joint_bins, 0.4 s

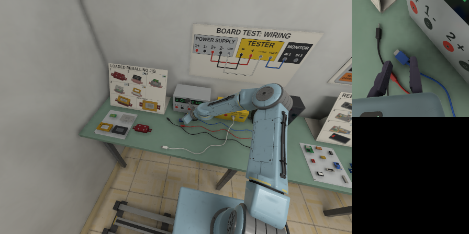R joints 13 67 43 100 -158 6 -87, 630 258 45, 35 59 -73, 87 -50 1, 36. Torso joints 523. Base. Camera 16 200 747, 64 13 -76, 20 -98 0

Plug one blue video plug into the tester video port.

115 125 98 102 186 48 78 128 129 128 128 128
